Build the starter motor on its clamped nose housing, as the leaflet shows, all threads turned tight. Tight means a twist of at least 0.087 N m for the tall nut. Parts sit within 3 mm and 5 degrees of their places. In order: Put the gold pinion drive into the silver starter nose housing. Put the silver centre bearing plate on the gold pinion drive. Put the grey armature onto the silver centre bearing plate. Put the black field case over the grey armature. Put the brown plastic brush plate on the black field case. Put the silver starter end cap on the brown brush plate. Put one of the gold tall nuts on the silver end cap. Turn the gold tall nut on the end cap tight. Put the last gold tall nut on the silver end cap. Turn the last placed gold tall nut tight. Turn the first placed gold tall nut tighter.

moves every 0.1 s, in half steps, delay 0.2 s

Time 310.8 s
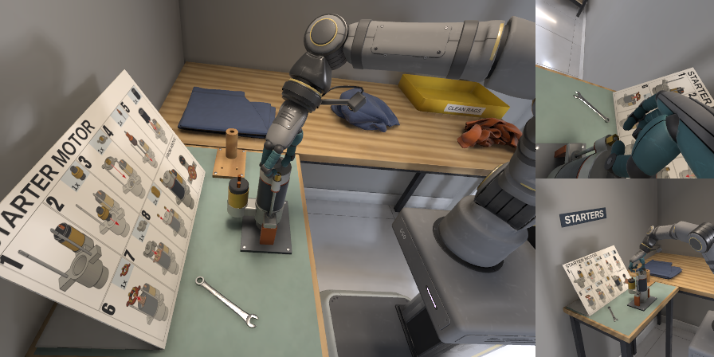C543 R510580339500600500444500417010t515524590i514555592m505537563e591527328

hold
hold
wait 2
R500510500
R500520500
R498526499
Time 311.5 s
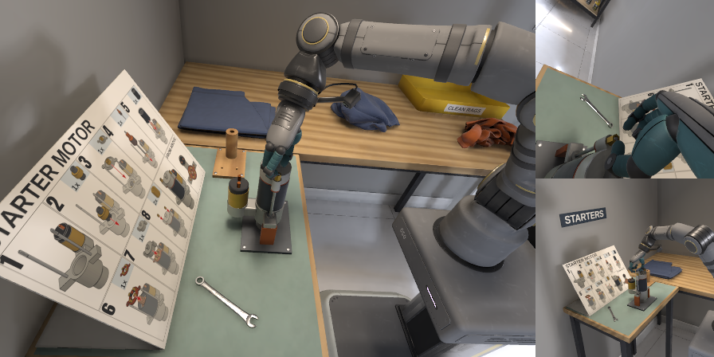C543 R510580339500600500448500414010t515524590i514555592m505537563e589528327

R499522502t500502500i500497500
R499514502t500505500i501495500
hold
Ri501495500
Ri500495500
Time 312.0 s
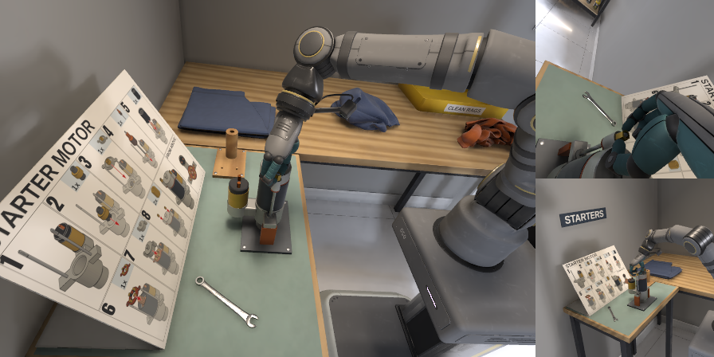C543 R510585339500600500448500414005t515527590i515552592m505537563e588528326

Rt500496500i500495500
Ri500495500
Rt501503498i501496497m500500499
Rt501514494i502489492m500500498
Rt503520489i504484487m500500497
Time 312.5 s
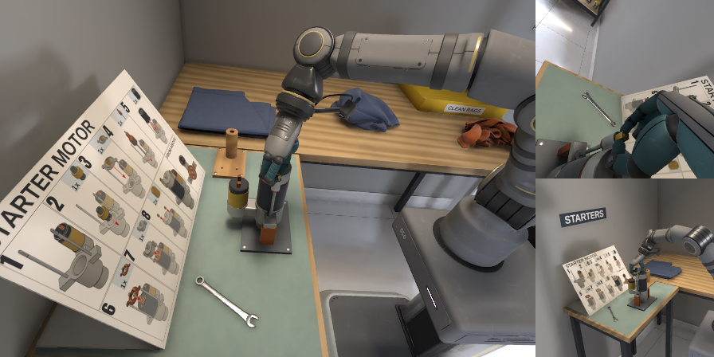C543 R509585339500600500448500414003t515526590i515547592m506537562e588528326

R502498501500502500500t502520489i503482486m500500497
R502498501500516500500t503520488i503481485m500500497
R500500503500534500500t503517491i503484489m500500497
R500500503500544500500t502512494i502487492
R500500503500548500500t502509496i502490494m500500497
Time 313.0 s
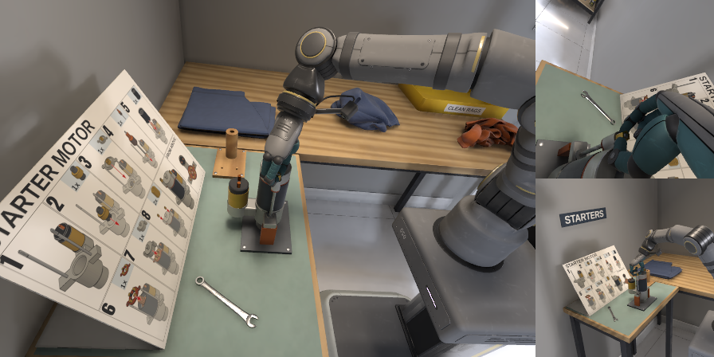C543 R510585339500600500441500419000t514529590i516547592m506537558e591527325

R500500503500548500500t502511494i502488492
R499500504500546500500t503513493i503486491m500500498
R500500503500532500500t504515491i504484489m500500498
R500500503500516500500t503513493i502486491
Rt503511494i502488492m500501498
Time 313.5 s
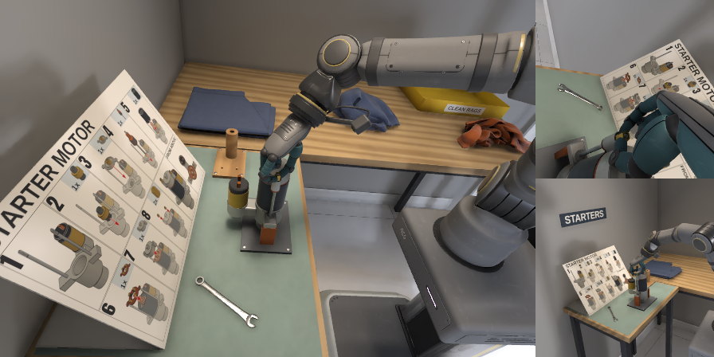C543 R510585339500600500416500445001t514529590i516547592m506537554e599524322

Rt503513493i503486491
Rt503515491i503484489
R500500503500502500500t503518489i503482486
R500500503500522500500t504520487i505481484
R500500503500542500500
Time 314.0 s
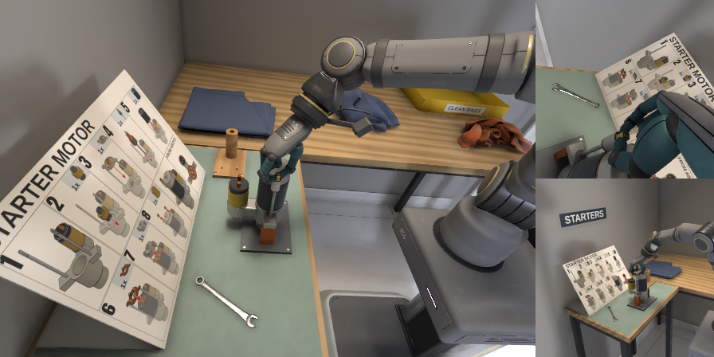C543 R510585339500600500415500447001t514529590i516547592m506538552e599524322

R500500503501556498500
R500500503501560498500
R500500503500562500500
R502500504500562500500e513534427
R502500504500562500500
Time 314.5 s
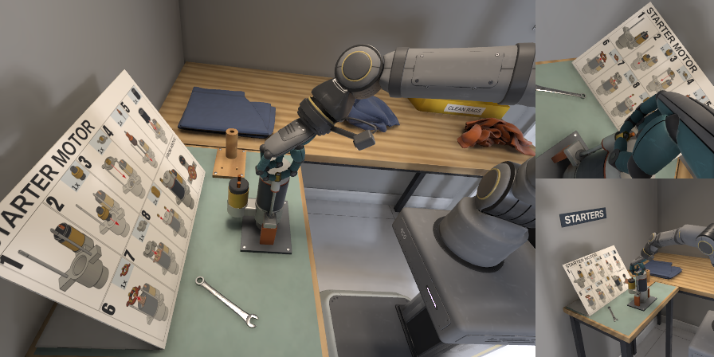C543 R510585339500600500401500485001t514529590i515547592m506538552e605525314

R500500503500558500500
R500500503500540500500
hold
hold
hold
